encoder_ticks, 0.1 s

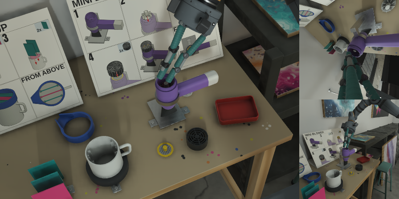R joints 28 -32 47 84 22 84 -65, 557 151 189, -24 66 -71, 24 -66 -71, 15. Torso joints 800. Camera -66 371 938, 60 -16 -79, -38 -92 -9
2372,1679,2586,3008,2293,3008,1309,15,800

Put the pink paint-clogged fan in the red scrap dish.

2373,1678,2585,3012,2296,3004,1310,15,800
